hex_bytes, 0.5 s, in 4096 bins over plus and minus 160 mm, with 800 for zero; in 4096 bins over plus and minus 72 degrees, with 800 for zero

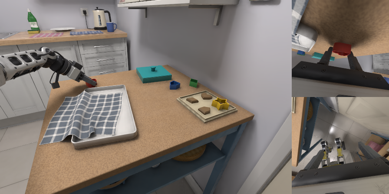R 323 95 89, 0 100 0, 88 0 -47, 110. L -270 300 641, 54 70 48, -66 0 75, 49. Base. Head 28 31. Camera 327, 0 52 85, 100 0 0

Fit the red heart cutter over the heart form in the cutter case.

8008008008008008000005B76E46D87CD8107C19C9800800800800800
